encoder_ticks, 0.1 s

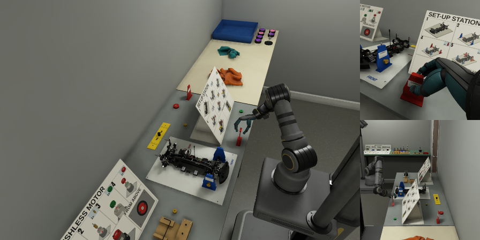R joints 47 46 -27 103 -106 -81 76, 324 -265 87, 11 58 -81, 99 -2 12, 28, tips 13 19 104, 18 60 105, 3 60 105. Torso joints 582. Base. Camera 230 706 1066, 32 -66 -68, -92 -38 -6
2582,2571,1738,3220,842,1124,2912,28,13,19,104,18,60,105,3,60,105,582,0,0,2048

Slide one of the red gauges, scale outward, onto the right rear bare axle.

2582,2571,1738,3220,842,1125,2912,24,13,21,104,18,57,105,3,57,105,582,0,0,2048
